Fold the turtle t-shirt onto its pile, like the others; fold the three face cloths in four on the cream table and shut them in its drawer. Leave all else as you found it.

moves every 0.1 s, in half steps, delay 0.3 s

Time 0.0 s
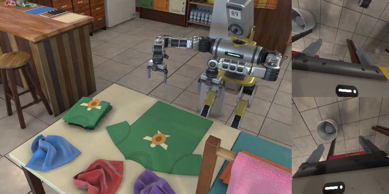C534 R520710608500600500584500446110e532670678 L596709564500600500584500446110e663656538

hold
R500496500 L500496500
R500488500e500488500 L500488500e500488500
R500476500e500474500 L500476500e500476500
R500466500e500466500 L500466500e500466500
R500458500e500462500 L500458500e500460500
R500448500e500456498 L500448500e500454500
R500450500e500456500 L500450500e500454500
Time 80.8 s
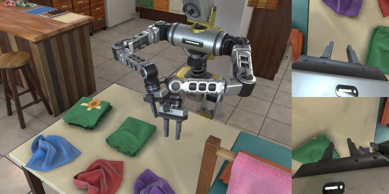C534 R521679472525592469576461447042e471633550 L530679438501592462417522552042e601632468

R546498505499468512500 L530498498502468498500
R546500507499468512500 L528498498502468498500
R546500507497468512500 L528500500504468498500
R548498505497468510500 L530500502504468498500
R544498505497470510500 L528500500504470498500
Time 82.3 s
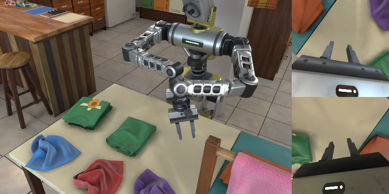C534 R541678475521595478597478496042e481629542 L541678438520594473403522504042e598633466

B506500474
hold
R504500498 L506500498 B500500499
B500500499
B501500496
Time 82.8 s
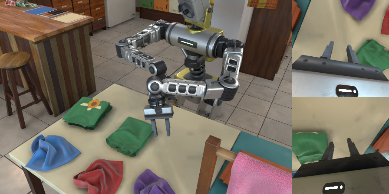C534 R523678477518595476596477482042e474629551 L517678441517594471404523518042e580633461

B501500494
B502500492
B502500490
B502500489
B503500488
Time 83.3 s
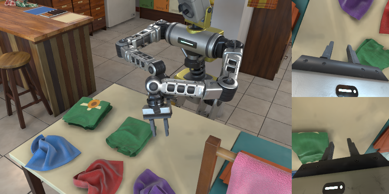C534 R522678478518595476596478481042e474629552 L516678442516594470404522519042e579633461

B503500487
B503500486
B503500485
B504500484
B504500483
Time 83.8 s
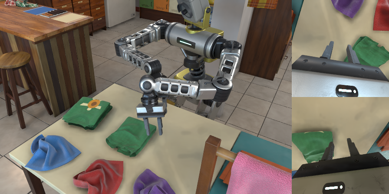C534 R516678479516595475595477477042e472629556 L509678443515594470405522523042e572633459

B504500483
B504500483
B504500483
B503500483
B503500483
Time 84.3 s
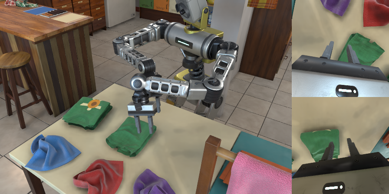C534 R509678481515595474593477471042e469629561 L499678446513594469407522529042e563633458

B504500484
B504500484
R500500500 B503500485
B503500486
B503500487
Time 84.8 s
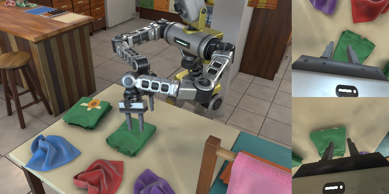C534 R501678484513595473591477465042e467629567 L489678450511594468409522535042e554633458

B503500488
B503500489
B502500490
B501500492
B501500494
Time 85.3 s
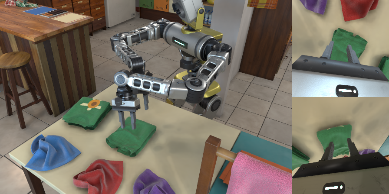C534 R495678487512595472589477460042e465629571 L482678453509594467411522540042e547633458

B501500495
B501500496
hold
hold
B500500499
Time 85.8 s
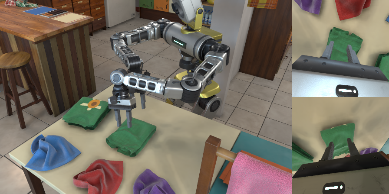C534 R493678489511595472588477458042e465629573 L478678455508594467412522542042e543633458

B501500498
B501500497
B501500496
B501500495
B501500495
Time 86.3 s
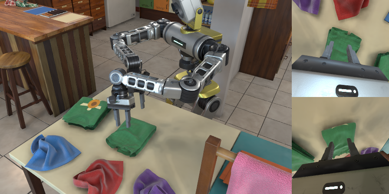C534 R492678489511595472587477457042e464629573 L477678456508594467412522543042e542633458

B501500494
B501500493
B502500493
B502500493
B502500492
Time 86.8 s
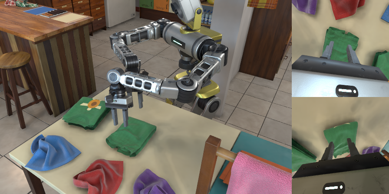C534 R489678490510595472586478455042e464629575 L474678457507594467413522545042e539633458

B502500492
B502500492
B502500491
B500500502
B498499512
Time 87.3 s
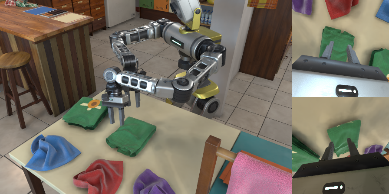C534 R486678492509595471585478452042e463629578 L469678460506594467415522547042e535633459

B496499518
hold
hold
hold
hold
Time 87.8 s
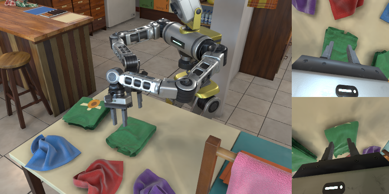C534 R490678490510595472587478456042e464629575 L475678457507594467413522544042e540633458

hold
hold
hold
hold
hold
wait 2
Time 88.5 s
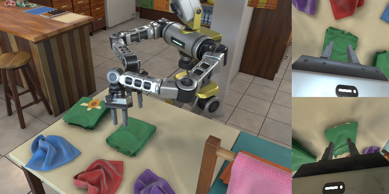C534 R490678490510595472587477455042e464629575 L474678457507594467413522544042e540633458

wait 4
B500500502
B499500505
B498500508
B498500508
B500500500
R488520505500504500500 L483520511500504500500
R469546514500510500500 L456546527500510500500
R463560519500514500500 L446558532500514498500
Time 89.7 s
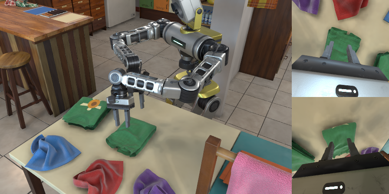C534 R492678489511595472588478457042e464629573 L477678456508594467412522543042e542633458

R463560517500514500500 L448558532500514498500
R475552510500510500500 L466552522500510500500
R490540503 L487540507
R498530500 L498532500
R502530500 L500530500
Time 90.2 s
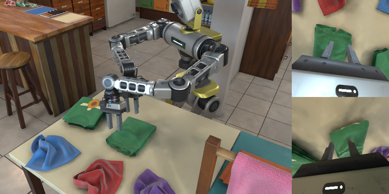C534 R483691493508595471582478448042e462636579 L465691463506594467418523552042e532638468

R500532500 L500530500
R500530500 L500530500
R500520500 L500520500
R500508500 L500508500
hold
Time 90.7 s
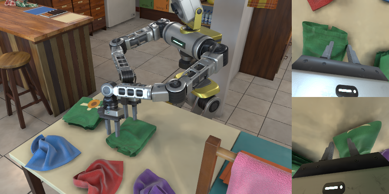C534 R483700493507595471582478447042e463641579 L464700463505594467418523552042e532642469

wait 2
R500502500 L500502500
R500504498
L500502500
R500504500 L500504500
R500504500
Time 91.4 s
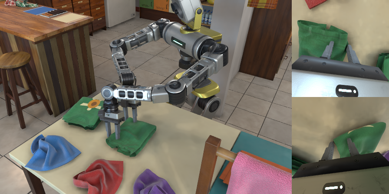C534 R483702493507595471582477447042e463641579 L464702463505594467418523552042e532643469

R500504500500500500496 L500502498500500500495
R502504498 L502502498
R504504496500500500492 L502504496500500500496
R504504496 L504504496
R504504496500500500496 L504504494500500500496
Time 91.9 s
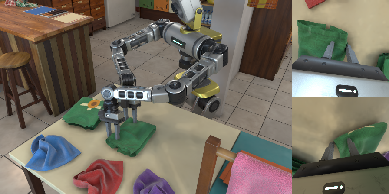C534 R483703493507595471582477447038e463642579 L464702463505594467418523552037e532643469

L504504494
R504504496500500500495 L504504494500500500496
R504504494 L504506494
R504504496500500500497 L504506494500500500496
R504504496 L506506494
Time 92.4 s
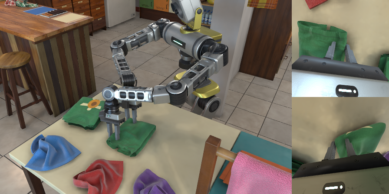C534 R484703492507595471582478448025e464642578 L465703462504594467418522553026e533643468

R504506496502500500495 L504504496500500498496
R504506496 L504504496
R502504498500500500496 L504504496500500500496
R504504498 L504504494
R504506496500500500495 L504504496500500500495
